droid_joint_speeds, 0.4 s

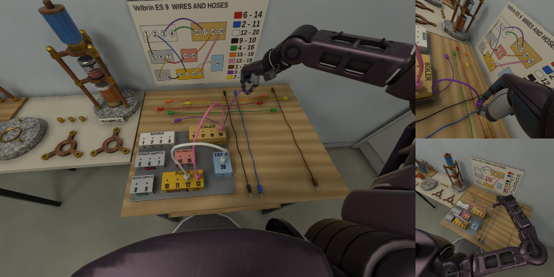R joints 106 56 -108 102 93 -47 9, 535 -177 164, -1 0 -100, 80 60 0, 2, tips 12 28 104, 14 47 106, 6 38 53, -9 36 47, -18 35 43. Torso joints 591. Base. Head -5 57. Camera 120 -8 518, 54 -4 -84, -8 -100 0

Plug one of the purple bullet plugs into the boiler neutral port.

[-0.32, -0.37, 0.34, -0.41, 0.80, -0.15, -0.59, 1.00, 0.000, 0.000, 0.000, 0.000, 0.000, 0.000, 0.000, 0.000, 0.000, 0.000, 0.000, 0.000, 0.000, 0.000, 0.000, 0.000, 0.000, 0.000, 0.000, 0.00, 0.00]
